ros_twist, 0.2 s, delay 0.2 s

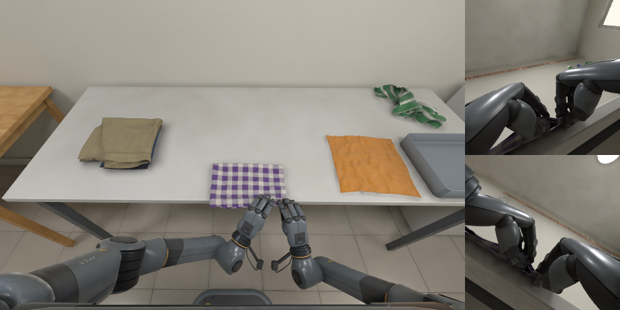R 425 -172 810, 97 20 -14, 14 3 99, 0, tips 16 35 125, 24 51 125, 6 52 126, -13 48 121. L 427 -126 819, 81 -56 -17, -14 11 -98, 1, tips 17 -37 123, 24 -54 125, 6 -55 124, -13 -49 121. Base. Head 0 52. Camera 125 0 1464, 62 0 -78, 0 -100 0

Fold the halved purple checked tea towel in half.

right_twist: {linear: {x: 0.000, y: 0.000, z: 0.000}, angular: {x: 0.00, y: 0.00, z: 0.00}}
right_gripper: {position: 0.000}
right_thumb: {thumb_x: 0.000, thumb_y: 0.000, thumb_z: 0.000}
right_index: {index_x: 0.000, index_y: 0.000, index_z: 0.000}
right_middle: {middle_x: 0.000, middle_y: 0.000, middle_z: 0.000}
right_ring: {ring_x: 0.000, ring_y: 0.000, ring_z: 0.000}
left_twist: {linear: {x: 0.005, y: -0.004, z: 0.016}, angular: {x: 0.00, y: 0.00, z: 0.00}}
left_gripper: {position: 0.017}
left_thumb: {thumb_x: 0.000, thumb_y: 0.032, thumb_z: 0.004}
left_index: {index_x: 0.006, index_y: -0.028, index_z: 0.000}
left_middle: {middle_x: 0.000, middle_y: -0.025, middle_z: -0.002}
left_ring: {ring_x: -0.002, ring_y: -0.029, ring_z: 0.002}
cmd_vel: {linear: {x: 0.000, y: 0.000}, angular: {z: 0.00}}
head: {pan: 0.00, tilt: 0.00}
